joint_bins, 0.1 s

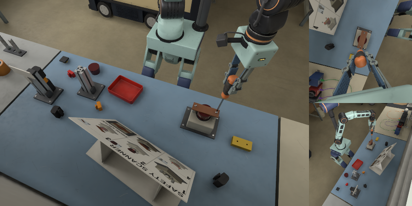R joints -24 18 24 86 -8 77 -74, 393 328 1104, 1 0 -100, -85 -53 -1, 31. Torso joints 324. Base. Camera 828 237 1573, -49 -20 -84, -37 93 0

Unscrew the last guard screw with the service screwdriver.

124 129 122 126 131 129 167 0 128 128 128 128
